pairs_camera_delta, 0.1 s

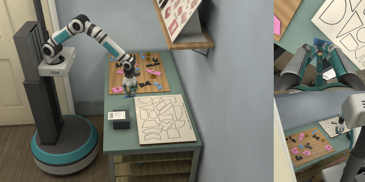R -50 18 2037, 1 80 60, -10 60 -79, 10, tips 0 -12 147, 14 -5 147, 9 12 147, -7 10 146, -11 -4 147. Base. Camera 1353, -1 -80 -60

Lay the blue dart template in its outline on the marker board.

position x=+3 y=+13 z=-18 rotation rx=+0.1 ry=+9.6 rz=+7.3 grip=-10 thumb thumb_x=+0 thumb_y=+13 thumb_z=-7 index index_x=-18 index_y=+7 index_z=-11 middle middle_x=-10 middle_y=-18 middle_z=-12 ring ring_x=+11 ring_y=-14 ring_z=-11 little little_x=+18 little_y=+5 little_z=-12
